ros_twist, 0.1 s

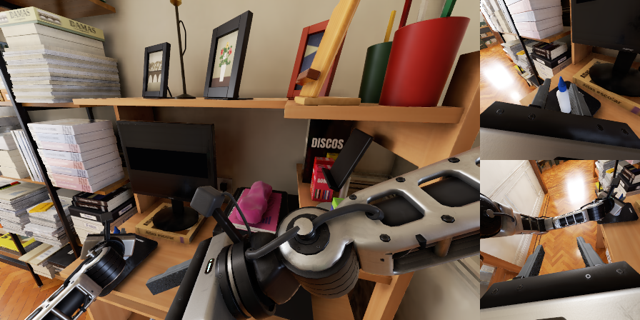R 230 166 1081, -20 86 -48, 98 16 -12, 64. L 469 525 905, 65 70 -29, 61 -71 -34, 36. Camera 130 24 1315, 91 24 -34, 25 -97 0

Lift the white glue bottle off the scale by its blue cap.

right_twist: {linear: {x: 0.048, y: 0.048, z: -0.152}, angular: {x: 0.67, y: 0.12, z: -0.56}}
right_gripper: {position: 0.064}
left_twist: {linear: {x: -0.014, y: -0.004, z: 0.016}, angular: {x: 0.48, y: 1.15, z: -0.10}}
left_gripper: {position: 0.036}
